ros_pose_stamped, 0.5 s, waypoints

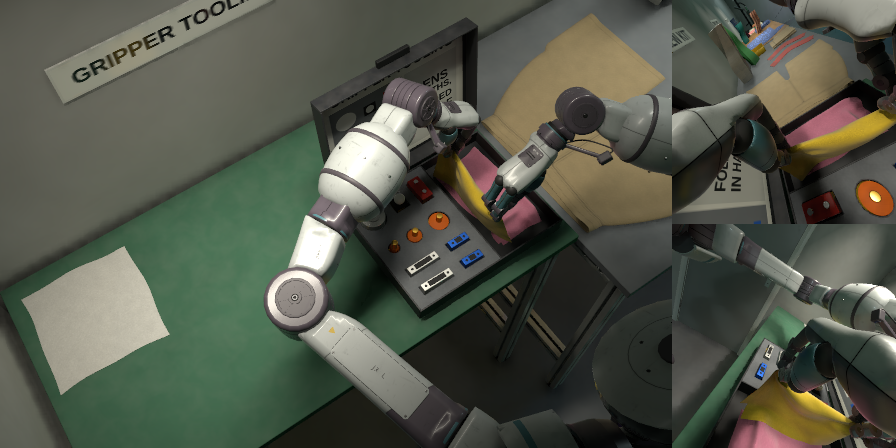R 639 19 144, -10 29 -95, -29 91 30, 0, tips 23 61 149, 30 75 154, 6 59 152. L 821 58 131, 0 1 -100, -31 95 1, 0, tips 19 -46 154, 25 -63 155, 5 -59 154. Base. Camera -41 510 1490, 48 -10 -87, -27 -96 -4
right_pose: {position: {x: 0.6389, y: 0.0190, z: 0.1436}, orientation: {x: 0.150, y: -0.977, z: -0.151, w: 0.026}}
right_gripper: {position: 0.0000}
right_thumb: {thumb_x: 0.0226, thumb_y: 0.0607, thumb_z: 0.1490}
right_index: {index_x: 0.0301, index_y: 0.0755, index_z: 0.1536}
right_middle: {middle_x: 0.0060, middle_y: 0.0593, middle_z: 0.1520}
left_pose: {position: {x: 0.8209, y: 0.0580, z: 0.1311}, orientation: {x: -0.155, y: 0.988, z: 0.003, w: 0.000}}
left_gripper: {position: 0.0000}
left_thumb: {thumb_x: 0.0188, thumb_y: -0.0457, thumb_z: 0.1536}
left_index: {index_x: 0.0255, index_y: -0.0631, index_z: 0.1547}
left_middle: {middle_x: 0.0055, middle_y: -0.0590, middle_z: 0.1538}
base: {forward: 0.0000, left: 0.0000, turn_left: 0.000}

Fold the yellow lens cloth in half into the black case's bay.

right_pose: {position: {x: 0.6383, y: 0.0186, z: 0.1450}, orientation: {x: 0.131, y: -0.980, z: -0.149, w: 0.025}}
right_thumb: {thumb_x: 0.0240, thumb_y: 0.0714, thumb_z: 0.1441}
right_index: {index_x: 0.0292, index_y: 0.0662, index_z: 0.1501}
right_middle: {middle_x: 0.0065, middle_y: 0.0567, middle_z: 0.1511}
left_pose: {position: {x: 0.8211, y: 0.0580, z: 0.1313}, orientation: {x: -0.155, y: 0.988, z: 0.003, w: 0.000}}
left_thumb: {thumb_x: 0.0237, thumb_y: -0.0714, thumb_z: 0.1442}
left_index: {index_x: 0.0285, index_y: -0.0455, index_z: 0.1479}
left_middle: {middle_x: 0.0062, middle_y: -0.0532, middle_z: 0.1505}
